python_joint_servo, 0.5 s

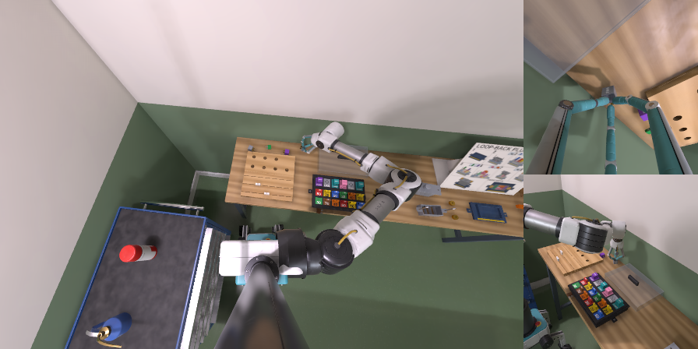R joints 75 58 -98 99 79 -49 -63, 629 -281 38, 26 27 -93, -30 94 19, 7, tips 0 -10 200, 9 5 200, -8 5 200. Torso joints 465. Base. Camera 35 -11 1108, 36 0 -93, -1 -100 0
arm.servo_j([1.313, 1.014, -1.710, 1.729, 1.381, -0.862, -1.093])
arm.gripper.move(0.007)
arm.move_thumb(0.000, -0.010, 0.200)
arm.move_index(0.009, 0.005, 0.200)
arm.move_middle(-0.008, 0.005, 0.200)
torso.move(0.465)
base.move(0.000, 0.000, 0.000)

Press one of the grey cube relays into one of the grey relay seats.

arm.servo_j([1.346, 1.018, -1.735, 1.739, 1.397, -0.863, -1.089])
arm.gripper.move(0.006)
arm.move_thumb(0.000, -0.009, 0.200)
arm.move_index(0.009, 0.004, 0.200)
